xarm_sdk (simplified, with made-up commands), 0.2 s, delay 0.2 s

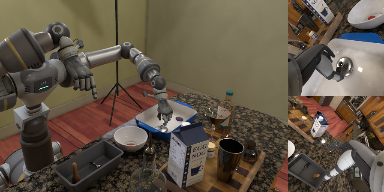R 600 -72 361, 0 0 -100, 100 0 0, 61, tips 13 -11 103, 13 89 104, 5 36 63, -9 34 55, -18 33 51. L 632 361 48, 0 0 -100, -86 50 0, 23, tips 13 -15 90, 13 -64 91, 5 -36 62, -8 -33 55, -18 -33 50. Camera 1203 -535 718, -55 71 -44, 78 62 3
right.set_servo_cartesian([600.2, -72.2, 361.5, -180.0, 0.0, 90.0])
right.set_gripper_position(640)
right.move_thumb(12.7, -10.6, 103.2)
right.move_index(12.9, 88.8, 103.9)
right.move_middle(5.0, 36.5, 62.7)
right.move_ring(-8.6, 34.1, 55.4)
right.move_little(-18.3, 32.6, 50.6)
left.set_servo_cartesian([632.3, 360.6, 47.8, -179.9, 0.0, -120.3])
left.set_gripper_position(238)
left.move_thumb(13.4, -15.1, 90.0)
left.move_index(13.4, -64.1, 91.3)
left.move_middle(5.1, -36.4, 62.0)
left.move_ring(-8.1, -33.5, 55.5)
left.move_little(-17.5, -33.0, 49.6)

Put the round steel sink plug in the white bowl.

right.set_servo_cartesian([600.3, -72.2, 361.4, -180.0, 0.0, 90.0])
right.set_gripper_position(641)
right.move_thumb(12.5, -10.3, 103.3)
right.move_index(12.8, 88.9, 104.2)
right.move_middle(4.8, 36.4, 63.0)
right.move_ring(-8.6, 34.2, 55.3)
right.move_little(-18.1, 32.5, 50.8)
left.set_servo_cartesian([632.0, 361.5, 21.2, -179.9, 0.0, -120.3])
left.set_gripper_position(237)
left.move_thumb(14.0, -15.3, 90.4)
left.move_index(13.3, -64.0, 91.2)
left.move_middle(5.1, -36.4, 61.8)
left.move_ring(-8.1, -33.5, 55.3)
left.move_little(-17.8, -33.5, 49.3)
